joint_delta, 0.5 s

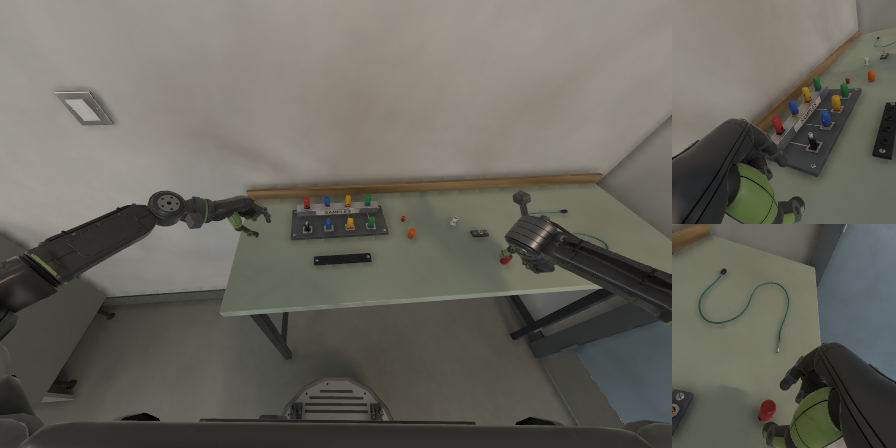R joints 49 73 -68 104 34 -88 141, 453 -499 50, 35 -4 -94, -11 -99 0, 24, tips 15 20 125, 15 74 126, 6 43 74, -10 40 66, -21 39 60. L joints 57 62 -71 91 121 -36 -33, 519 218 94, 0 -45 -89, -77 57 -29, 22, tips 15 -21 124, 15 -73 125, 6 -44 74, -10 -40 66, -21 -39 60. Torso joints 473. Base. Camera 101 0 579, 66 1 -75, 1 -100 0

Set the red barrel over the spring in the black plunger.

R486471492460479516502484t500510500i500487500m500500500l500500500 L500500500501500500500500t500500500i500500500m500500500r500500499l500500500 B500500500
